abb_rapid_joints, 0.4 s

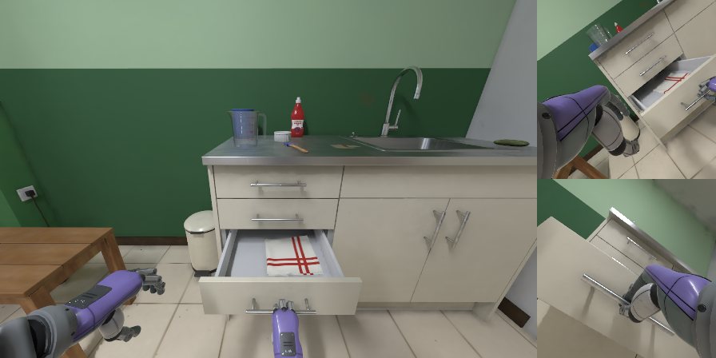R joints 49 9 -42 84 -96 -41 108, 621 -28 510, 85 1 -53, 53 0 85, 0, tips 15 40 123, 21 51 126, 5 46 123, -13 49 121. L joints 31 71 3 144 29 -55 50, 505 241 688, 37 -7 -93, -91 17 -38, 52, tips 15 -14 124, 21 -80 125, 4 -80 125, -13 -81 122. Torso joints 139. Base. Head 0 20. Camera 263 0 1048, 94 0 -34, 0 -100 0
T_ROB_R: MoveAbsJ [49.0,9.0,-41.7,84.0,-96.0,-41.3,108.0], vmax, fine, tool0;
T_ROB_R: g_MoveTo 0.0;
T_ROB_R: Set_thumb [15.2,40.2,123.5];
T_ROB_R: Set_index [21.0,51.3,125.9];
T_ROB_R: Set_middle [5.3,46.1,123.0];
T_ROB_R: Set_ring [-12.6,48.8,121.0];
T_ROB_L: MoveAbsJ [30.5,70.8,2.8,143.9,28.8,-54.6,49.9], vmax, fine, tool0;
T_ROB_L: g_MoveTo 51.6;
T_ROB_L: Set_thumb [15.1,-13.6,124.2];
T_ROB_L: Set_index [21.0,-80.1,125.4];
T_ROB_L: Set_middle [3.7,-80.3,125.3];
T_ROB_L: Set_ring [-12.9,-80.9,121.6];
Set_torso [138.8];
Set_base [0.0,0.0,0.0];
Set_head [0.1,20.2];

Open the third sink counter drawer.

T_ROB_R: MoveAbsJ [44.7,10.5,-42.5,88.9,-96.9,-42.8,106.5], vmax, fine, tool0;
T_ROB_R: Set_thumb [18.0,66.1,111.0];
T_ROB_R: Set_index [19.0,31.2,117.2];
T_ROB_R: Set_middle [5.0,42.6,120.9];
T_ROB_R: Set_ring [-11.7,46.8,119.8];
T_ROB_L: MoveAbsJ [30.5,70.8,2.9,144.0,28.8,-54.6,49.9], vmax, fine, tool0;
T_ROB_L: g_MoveTo 51.9;
T_ROB_L: Set_thumb [15.3,-13.3,124.2];
T_ROB_L: Set_index [21.0,-80.2,125.4];
T_ROB_L: Set_middle [3.7,-80.4,125.3];
T_ROB_L: Set_ring [-12.9,-81.1,121.6];
Set_base [-0.3,0.0,0.0];
